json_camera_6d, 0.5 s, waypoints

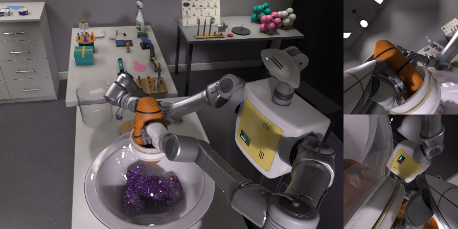R -72 41 1132, 28 60 -75, 96 -14 24, 37, tips 13 16 134, 26 68 138, 9 71 137, -12 78 133. L -64 101 1084, -26 48 84, 46 83 -33, 0, tips 18 -45 132, 25 -62 135, 6 -61 135, -12 -63 131. Base. Camera 1204, 5 -78 -62
{"right": {"position": [-0.072, 0.041, 1.132], "rotation": [-0.042, 0.786, 0.617, 0.959, -0.141, 0.245], "gripper": 0.037, "thumb": [0.013, 0.016, 0.134], "index": [0.026, 0.068, 0.138], "middle": [0.009, 0.071, 0.137], "ring": [-0.012, 0.078, 0.133]}, "left": {"position": [-0.064, 0.101, 1.084], "rotation": [0.847, -0.300, 0.439, 0.461, 0.825, -0.326], "gripper": 0.000, "thumb": [0.018, -0.045, 0.132], "index": [0.025, -0.062, 0.135], "middle": [0.006, -0.061, 0.135], "ring": [-0.012, -0.063, 0.131]}, "base": [0.000, 0.000, 0.000]}

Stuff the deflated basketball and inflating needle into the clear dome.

{"right": {"position": [-0.077, 0.037, 1.126], "rotation": [-0.054, 0.786, 0.615, 0.955, -0.139, 0.262], "gripper": 0.082, "thumb": [0.010, -0.001, 0.133], "index": [0.024, 0.098, 0.135], "middle": [0.006, 0.097, 0.135], "ring": [-0.012, 0.097, 0.132]}, "left": {"position": [-0.057, 0.092, 1.053], "rotation": [0.848, -0.295, 0.440, 0.384, 0.915, -0.126], "gripper": 0.033, "thumb": [0.013, -0.018, 0.137], "index": [0.026, -0.068, 0.136], "middle": [0.007, -0.068, 0.137], "ring": [-0.012, -0.065, 0.132]}, "base": [0.000, 0.000, 0.001]}
